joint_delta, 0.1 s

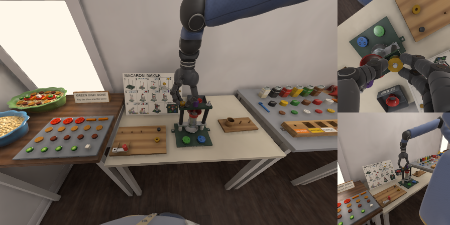R joints 130 22 -110 119 -68 30 120, 611 -2 239, 1 1 -100, 40 92 1, 19, tips 0 -21 176, 15 21 178, -15 20 178. Torso joints 544. Head 8 42. Camera 139 8 587, 74 10 -67, 14 -99 0

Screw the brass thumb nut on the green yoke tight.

R486503518500481494739485t500511496i500492498m500493498
